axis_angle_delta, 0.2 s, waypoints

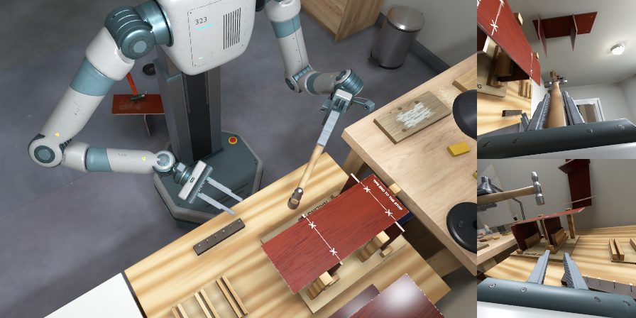R 496 -171 912, 86 48 -19, 39 -84 -36, 35. L 540 80 1106, 51 -86 -2, 4 0 100, 32. Base. Camera 897 -455 1987, -43 31 -85, 54 84 3

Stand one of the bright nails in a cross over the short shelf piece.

right position: -1.0 -0.1 -1.2; rotation: -0.64 -0.12 -0.76 12.9; gripper: 3.2
left position: 0.0 0.0 0.2; rotation: -0.86 -0.51 -0.02 1.3; gripper: 2.2
base: 0.0 0.0 0.0
